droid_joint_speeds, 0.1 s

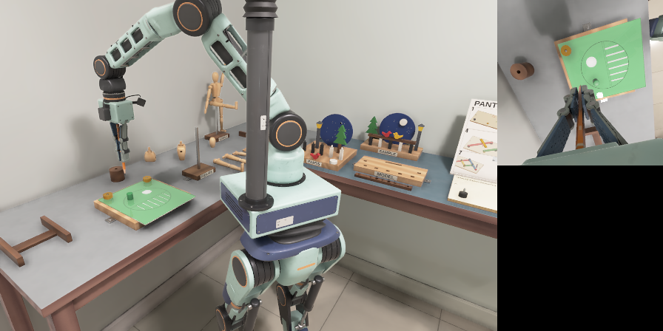R joints -77 32 -36 93 21 60 97, 355 405 1051, 1 1 -100, -88 -48 -1, 7. Torso joints 409. Base. Camera -697 452 1438, 83 -40 -40, -43 -90 1

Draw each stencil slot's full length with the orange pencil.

[-0.52, -0.33, 0.02, 0.72, -0.12, -0.45, 0.40, 1.00, 0.000, 0.000, 0.000, 0.00]
